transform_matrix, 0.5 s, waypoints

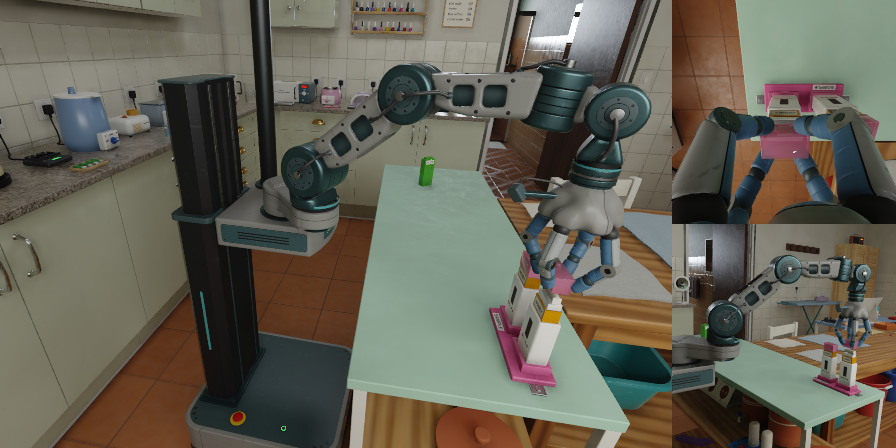R 625 -300 203, 0 0 -100, 68 73 0, 40, tips 0 -29 156, 29 0 156, 0 30 156, -30 0 157. Base. Camera 363 -879 534, -17 88 -44, 98 21 3
matrix: -0.733 0.680 -0.004 0.625 0.680 0.733 0.000 -0.300 0.003 -0.003 -1.000 0.203; gripper: 0.040; thumb: 0.000 -0.029 0.156; index: 0.029 0.000 0.156; middle: 0.000 0.030 0.156; ring: -0.030 0.000 0.157
base: 0.000 0.000 0.000

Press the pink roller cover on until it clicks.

matrix: -0.728 0.686 0.004 0.626 0.686 0.728 0.002 -0.300 -0.002 0.004 -1.000 0.174; gripper: 0.025; thumb: 0.000 -0.007 0.146; index: -0.004 -0.001 0.138; middle: -0.001 -0.003 0.138; ring: 0.005 -0.001 0.138
